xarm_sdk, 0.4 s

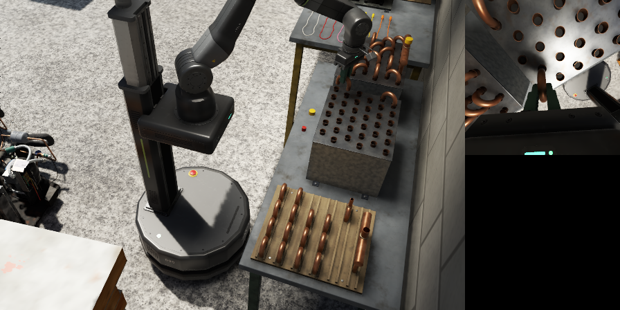R 557 243 262, -1 0 -100, -50 -86 0, 14. Base. Camera 602 -1128 1254, -23 64 -73, 94 33 0
arm.set_servo_cartesian([556.6, 242.8, 261.6, 179.8, 0.2, -30.3])
arm.set_gripper_position(105)
base.move(0.0, 0.0, 0.0)

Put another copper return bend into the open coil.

arm.set_servo_cartesian([556.8, 242.5, 254.4, 180.0, 0.2, -30.4])
arm.set_gripper_position(0)
base.move(-0.2, -0.1, 0.0)
